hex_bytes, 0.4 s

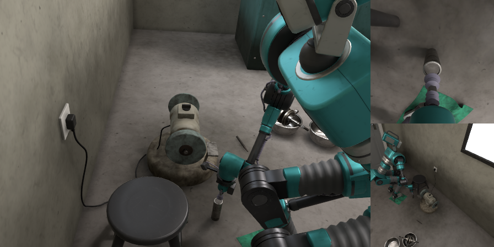R 195 938 838, -6 100 6, 40 -3 92, 0. Camera 1062, 4 58 81, 100 -7 0

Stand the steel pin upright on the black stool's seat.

80D8038FF8447447FDFFF
